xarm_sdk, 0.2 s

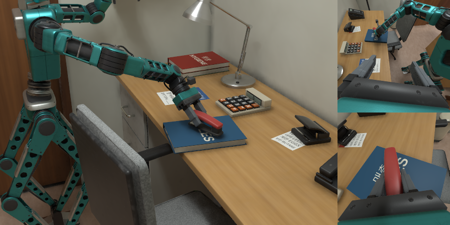R 530 -502 808, 31 -65 -69, -91 -42 0, 39. L 425 37 1170, -15 -75 -64, -96 26 -7, 94. Camera -98 -1781 1522, 33 84 -43, 93 -37 -2
right.set_servo_cartesian([530.0, -502.4, 808.4, -179.8, -46.2, -65.2])
right.set_gripper_position(356)
left.set_servo_cartesian([425.2, 36.6, 1170.0, -173.5, -50.0, -109.9])
left.set_gripper_position(850)

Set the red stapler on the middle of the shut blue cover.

right.set_servo_cartesian([528.1, -488.8, 799.2, -179.9, -46.1, -65.1])
right.set_gripper_position(267)
left.set_servo_cartesian([425.0, 36.7, 1170.0, -173.4, -50.0, -109.9])
